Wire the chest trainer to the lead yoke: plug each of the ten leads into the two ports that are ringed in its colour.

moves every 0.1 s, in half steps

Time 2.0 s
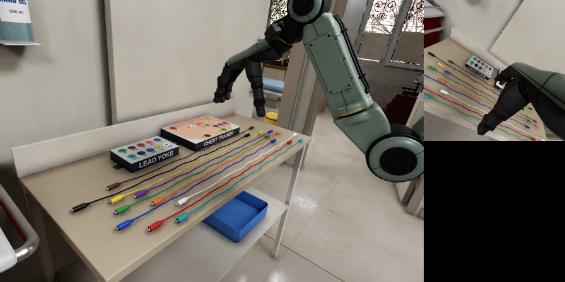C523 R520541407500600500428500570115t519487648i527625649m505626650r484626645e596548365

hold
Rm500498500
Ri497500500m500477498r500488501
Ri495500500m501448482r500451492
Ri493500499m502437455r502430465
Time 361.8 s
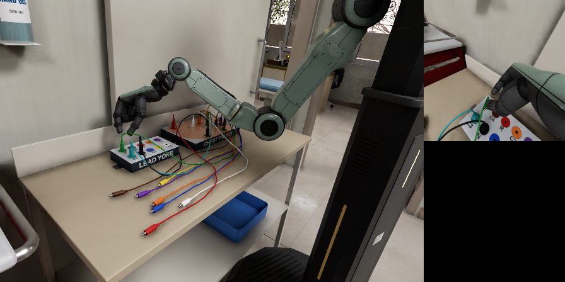C523 R437578439488590458403498524008t521537648i521575650m508553579r487549573e551566450

R501462461540452497500m499499508r500499506
R502470457537450498500t499500500m499500506
R504478456536450502500m500500506
R508482455535448508500r500500501
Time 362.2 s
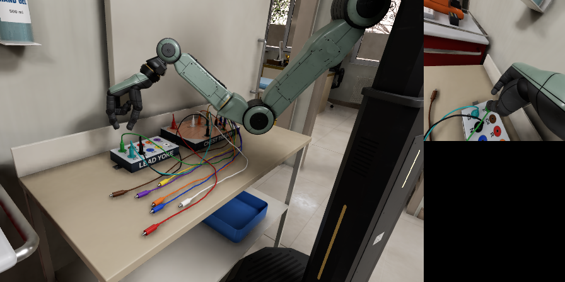C523 R437572432499598481400497491008t520537649i521575650m508552587r487548579e541560447

R512486456532448512500
R516492457530450513500
R520500455529448515500
R522504456527448518500
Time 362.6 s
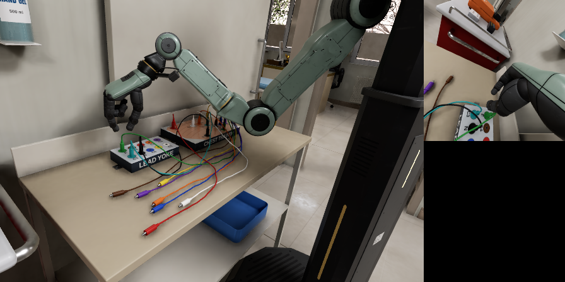C523 R440570423492600505412496452008t520537649i521575650m508552589r487548579e541560442

R526508459522448521500
R530514460519448523500
R532518460517446524500
R533522462515446526500
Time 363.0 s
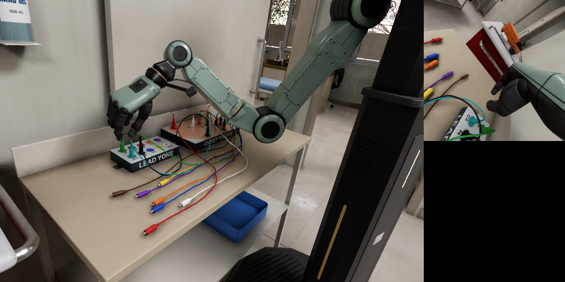C523 R445572414471594515440494420008t520537649i521575650m508552589r487548579e549565440

R535528465510446527500
R537532465508446527500
R534534467504446528500
R528538469502446529500
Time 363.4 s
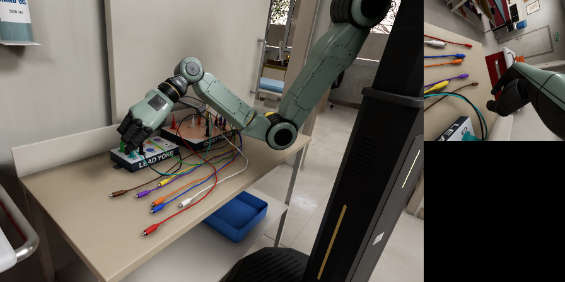C523 R452577405447584505479493402008t520537649i521575650m508552589r487548579e561570441

R522544474498448528500
R516546475496448528500
R509550479492450527500
R502554482490454524500
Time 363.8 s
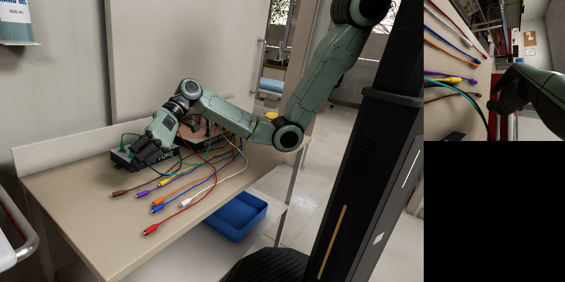C523 R456588397431568475526491404008t519537649i521575650m508552589r487548579e566572444

R496548489492462519500
R492536492493474513500
R491524496494484509500
R496518499497488505500
